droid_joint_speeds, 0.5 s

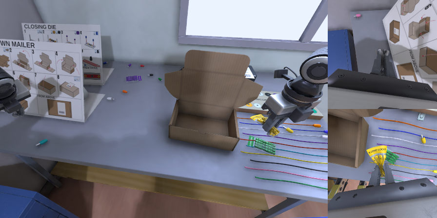R joints 107 64 -114 108 91 -76 27, 434 -307 116, 8 0 -100, 27 -96 2, 13. L joints 60 75 -65 96 42 -81 84, 478 542 117, 31 56 -77, 87 -50 -2, 10. Torso joints 348. Base. Head 2 43. Camera 123 4 467, 73 3 -68, 4 -100 0

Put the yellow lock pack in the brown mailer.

[-0.15, -0.76, 0.07, -0.29, -0.04, 0.11, 1.30, 0.93, 0.13, -0.17, -0.07, 0.55, 0.11, -0.31, 0.10, 0.93, 0.001, 0.000, 0.000, 0.000, 0.00, 0.00]
